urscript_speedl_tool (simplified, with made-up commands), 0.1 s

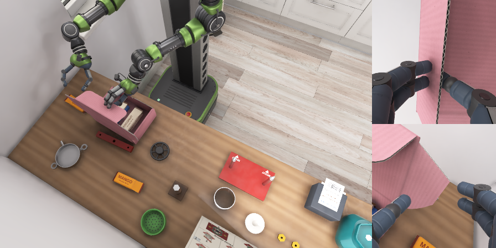R -550 935 591, -25 32 -91, -87 -49 7, 59, tips 0 -39 145, 12 37 146, -12 38 147. L -373 924 480, -66 5 -75, 4 100 4, 1, tips 0 6 144, 12 -11 144, -12 -12 145. Base. Camera 1965, -5 92 39, 100 5 0

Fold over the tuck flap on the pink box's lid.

right: speedl(in_tool([0.000, 0.000, 0.000, -0.03, -0.02, 0.01]), a=5)
right: rq_move(134)
right: set_thumb([0.000, 0.000, 0.000])
right: set_index([0.000, 0.000, 0.000])
right: set_middle([0.000, 0.000, 0.000])
left: speedl(in_tool([0.003, -0.094, -0.023, -0.38, 0.05, 0.00]), a=5)
left: rq_move(245)
left: set_thumb([0.000, 0.014, 0.003])
left: set_index([0.000, -0.014, 0.002])
left: set_middle([0.000, -0.015, 0.001])
set_base([0.000, 0.000, 0.00])
